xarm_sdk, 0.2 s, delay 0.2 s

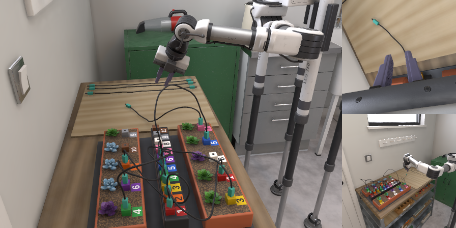R 729 80 176, 23 -39 -89, -84 38 -38, 24. Base. Camera 1076 1047 609, -32 -81 -48, -93 37 -1
arm.set_servo_cartesian([729.0, 79.8, 176.2, -156.8, -14.1, -120.3])
arm.set_gripper_position(183)
base.move(0.0, 0.0, 0.0)

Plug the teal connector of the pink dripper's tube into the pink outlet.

arm.set_servo_cartesian([758.2, 34.6, 146.2, -159.8, -27.8, -107.6])
base.move(-0.1, -0.1, 0.0)
